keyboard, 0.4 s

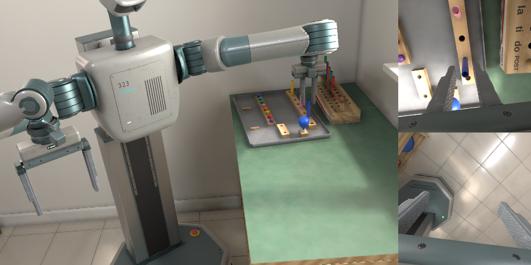R -382 545 751, 0 100 0, -85 0 -53, 128. L 381 726 1519, 0 100 0, 100 0 7, 32. Base. Camera 833, -6 48 88, 99 12 0

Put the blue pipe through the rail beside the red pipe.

L> f7
